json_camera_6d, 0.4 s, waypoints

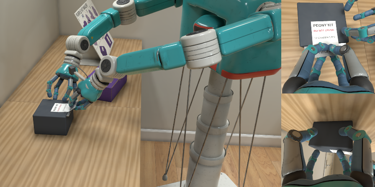R -296 16 1184, -27 94 -18, 63 3 -78, 62, tips 0 -37 123, 38 0 123, 0 38 123, -38 0 123. L -227 38 1109, -67 56 48, -42 -83 37, 1, tips 0 7 123, 8 0 123, 0 -7 124, -8 0 124. Base. Camera 1433, 6 -89 -45
{"right": {"position": [-0.296, 0.016, 1.184], "rotation": [0.728, 0.327, 0.603, 0.629, 0.031, -0.777], "gripper": 0.062, "thumb": [0.000, -0.037, 0.123], "index": [0.038, 0.000, 0.123], "middle": [0.000, 0.038, 0.123], "ring": [-0.038, 0.000, 0.123]}, "left": {"position": [-0.227, 0.038, 1.109], "rotation": [-0.607, -0.046, -0.793, -0.423, -0.826, 0.372], "gripper": 0.001, "thumb": [0.000, 0.007, 0.123], "index": [0.008, 0.000, 0.123], "middle": [0.000, -0.007, 0.124], "ring": [-0.008, 0.000, 0.124]}, "base": [0.000, 0.000, 0.000]}

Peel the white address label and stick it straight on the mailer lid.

{"right": {"position": [-0.296, 0.022, 1.188], "rotation": [0.726, 0.317, 0.610, 0.630, 0.049, -0.775], "gripper": 0.047, "thumb": [0.000, -0.037, 0.123], "index": [0.038, 0.000, 0.123], "middle": [0.000, 0.034, 0.123], "ring": [-0.038, 0.000, 0.123]}, "left": {"position": [-0.238, 0.010, 1.094], "rotation": [-0.608, -0.045, -0.793, -0.424, -0.826, 0.371], "gripper": 0.000, "thumb": [0.000, -0.011, 0.112], "index": [-0.015, 0.000, 0.107], "middle": [0.000, 0.016, 0.106], "ring": [0.018, 0.000, 0.105]}, "base": [0.000, 0.000, 0.000]}
